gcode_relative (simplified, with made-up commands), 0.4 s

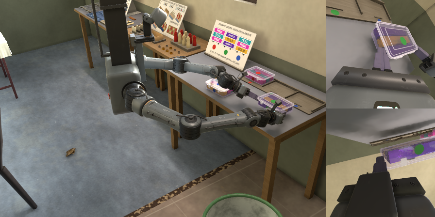R 786 -386 871, 83 47 -31, -48 88 4, 0. L 728 -202 868, 80 -38 -47, -19 -90 40, 0. Base. Camera -35 -1686 1857, 12 83 -54, 98 -19 -6

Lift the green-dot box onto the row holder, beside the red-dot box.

T1 G91 G1 X36.4 Y74.3 Z-0.6 A-0.2 B0.2 C-0.2 S0.0
T2 G91 G1 X37.3 Y74.3 Z-1.2 A0.1 B0.0 C-0.3 S0.0
